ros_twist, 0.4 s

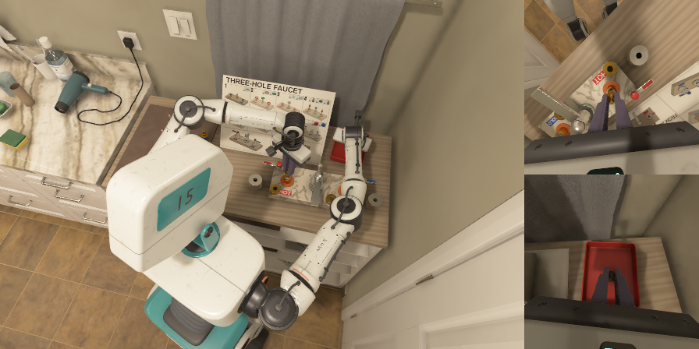R 772 -138 45, 52 7 -85, 14 -99 0, 13. L 490 -11 115, 0 0 -100, 20 98 0, 14. Base. Camera -54 -275 1115, 41 29 -86, 56 -83 -1

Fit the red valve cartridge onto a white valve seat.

right_twist: {linear: {x: 0.000, y: 0.000, z: 0.000}, angular: {x: 0.00, y: 0.00, z: 0.00}}
right_gripper: {position: 0.044}
left_twist: {linear: {x: 0.000, y: 0.000, z: 0.000}, angular: {x: 0.00, y: 0.00, z: 0.00}}
left_gripper: {position: 0.000}
cmd_vel: {linear: {x: 0.000, y: 0.000}, angular: {z: 0.000}}
